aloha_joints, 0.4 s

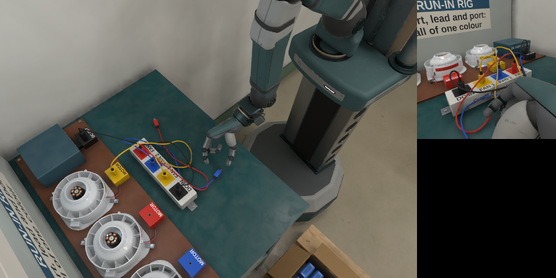R joints -3 45 140 -61 60, 522 62 60, 47 55 -69, 76 -65 0, 30, tips 15 16 124, 15 79 126, 7 43 74. Torso joints 652. Camera 793 427 914, -29 -44 -85, -83 56 -1
[-0.053, 0.780, 2.445, -1.066, 1.047, 0.32, 0.015, 0.016, 0.124, 0.015, 0.079, 0.126, 0.007, 0.043, 0.074, 0.652]

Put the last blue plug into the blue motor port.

[-0.058, 0.817, 2.429, -1.086, 1.046, 0.30, 0.015, 0.018, 0.124, 0.015, 0.076, 0.126, 0.007, 0.043, 0.074, 0.652]
